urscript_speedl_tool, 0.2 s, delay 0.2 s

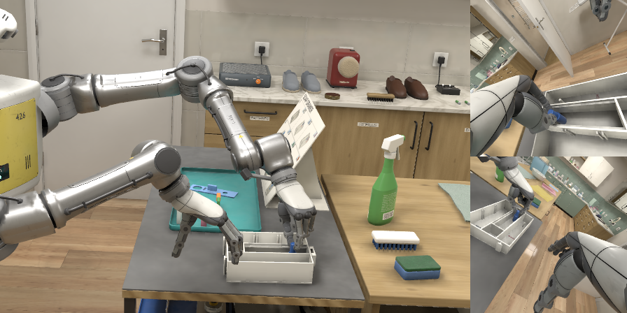R -24 625 1168, 2 100 0, 100 -2 -4, 104, tips 9 -10 133, 25 112 135, 7 113 135, -11 113 131. L 184 689 1352, 8 100 -3, -53 7 85, 0, tips 17 -39 133, 17 -62 135, 7 -49 67, -11 -47 60. Base. Camera 760, 2 33 94, 100 -6 0

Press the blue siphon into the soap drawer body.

speedl(in_tool([0.000, 0.000, 0.000, 0.00, 0.00, 0.00]), a=5) # right
rq_move(0) # right
set_thumb([0.000, 0.000, 0.000]) # right
set_index([0.000, 0.000, 0.000]) # right
set_middle([0.000, 0.000, 0.000]) # right
set_ring([0.000, 0.000, 0.000]) # right
speedl(in_tool([0.001, 0.000, 0.005, 0.00, 0.00, 0.00]), a=5) # left
rq_move(251) # left
set_thumb([-0.005, 0.061, 0.020]) # left
set_index([-0.010, -0.060, 0.020]) # left
set_middle([0.000, 0.000, 0.000]) # left
set_ring([0.000, 0.000, 0.000]) # left
set_base([0.000, 0.000, 0.00])
